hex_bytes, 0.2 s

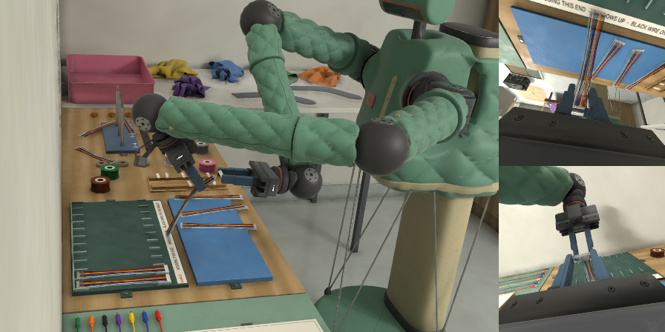R -10 582 1381, -96 -10 -26, -26 0 96, 32. L -70 599 1364, 54 83 15, -27 0 96, 26. Base. Camera 1545, 3 37 93, 100 -9 0

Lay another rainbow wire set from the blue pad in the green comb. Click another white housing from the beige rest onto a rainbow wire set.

7C980B8448048067E0FFF800800800800800800FFF800800800
